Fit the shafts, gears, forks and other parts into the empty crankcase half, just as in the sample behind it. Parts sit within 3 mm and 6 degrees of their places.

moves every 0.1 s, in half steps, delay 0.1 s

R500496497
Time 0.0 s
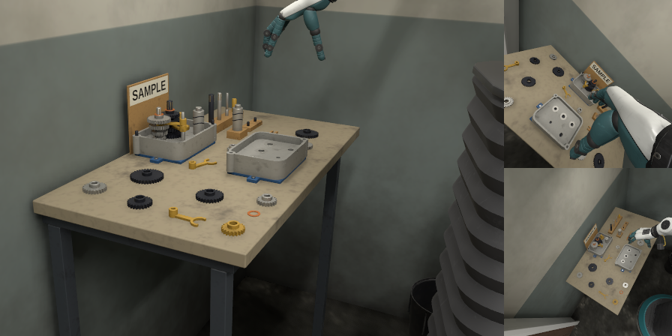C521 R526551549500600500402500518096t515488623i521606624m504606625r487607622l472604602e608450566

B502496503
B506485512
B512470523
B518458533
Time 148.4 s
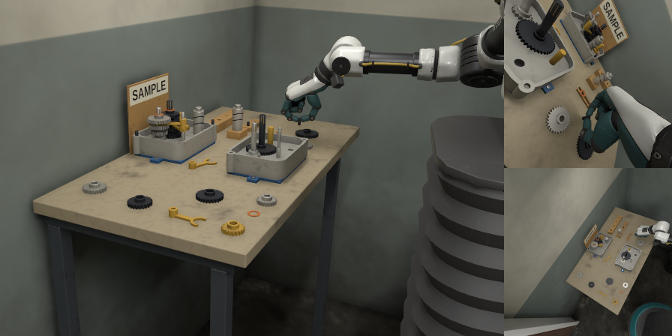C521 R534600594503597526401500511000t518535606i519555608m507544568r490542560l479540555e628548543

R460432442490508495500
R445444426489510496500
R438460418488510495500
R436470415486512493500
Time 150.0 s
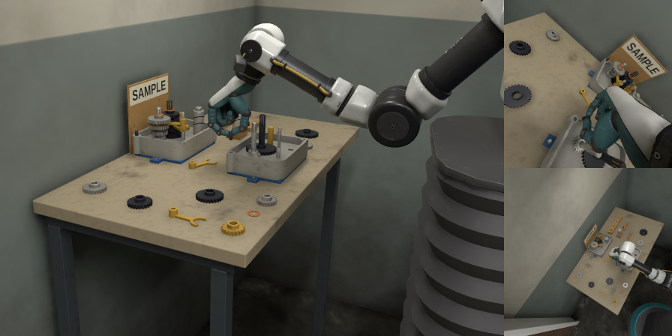C521 R493600537518598493408519535000t518535606i519555608m507544568r490542560l479540555e575572500

R502512496500500500500
hold
hold
hold
hold
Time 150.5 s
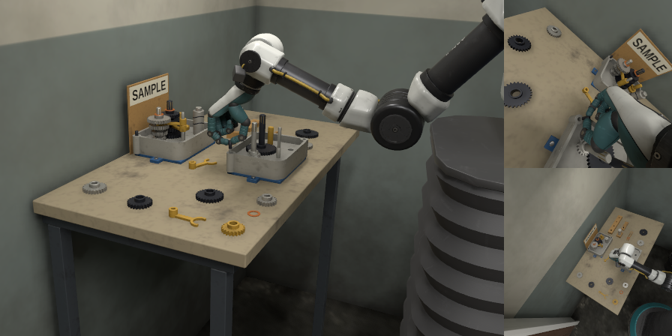C521 R493602537518598493408520535000t518535606i519555608m507544568r490542560l479540555e575572499

hold
hold
R501496499
hold
R501494499
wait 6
R505500490504500502500
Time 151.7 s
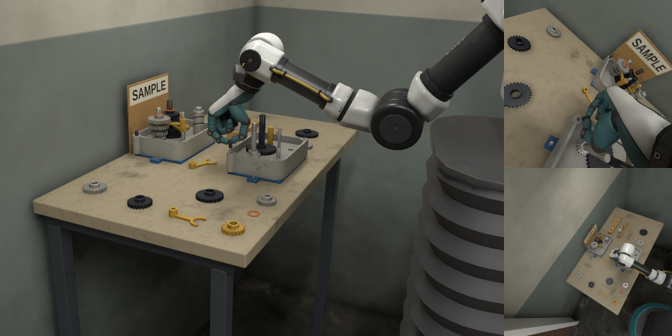C521 R493602537518598493408520535000t518535606i519555608m507544568r490542560l479540555e575572499

R508504482505500503500
R505506485
R502504493
R500502500
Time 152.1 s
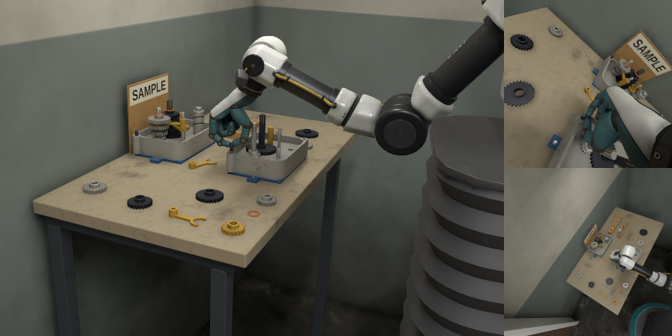C521 R494603535517598495408517535000t518535606i519555608m507544568r490542560l479540555e577574497

R500502500503500500500
R501498499508500503500
R502496496515500505500
R503496495518500508500
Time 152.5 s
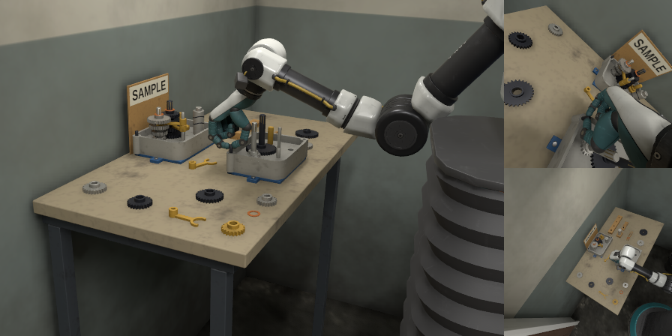C521 R493604536515599499408515536000t518535606i519555608m507544568r490542560l479540555e578575495

R503496495519500507500
R503496495521500508500
R503498495521500508500
R503498492521500508500
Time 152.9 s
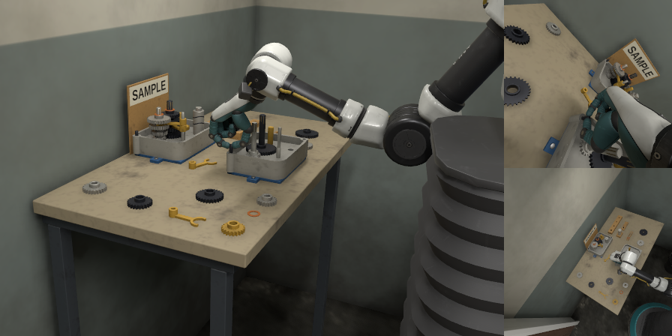C521 R494604536511599511407506537000t518535606i519555608m507544568r490542560l479540555e580578491

R502498493521500508500
R503498495514500507500
hold
hold
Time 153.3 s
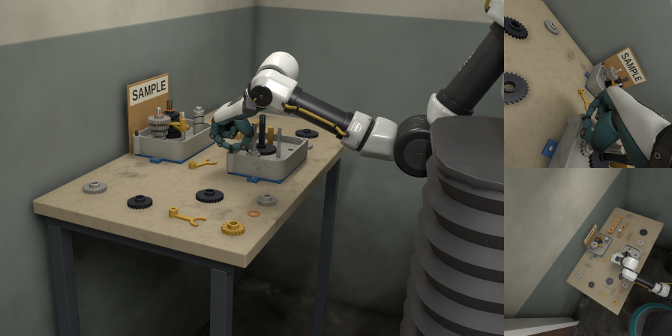C521 R494604535505597524407495537000t518536606i519555608m507544568r490542560l479540555e584581485

hold
hold
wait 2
R500498497
hold
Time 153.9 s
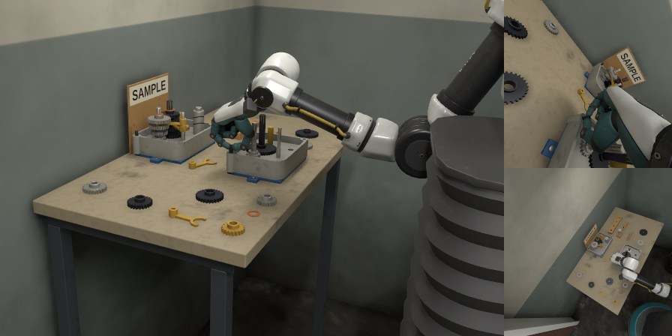C521 R494604535505597524407495537000t518536606i519555608m507544568r490542560l479540555e583581485

hold
R501498499
hold
hold
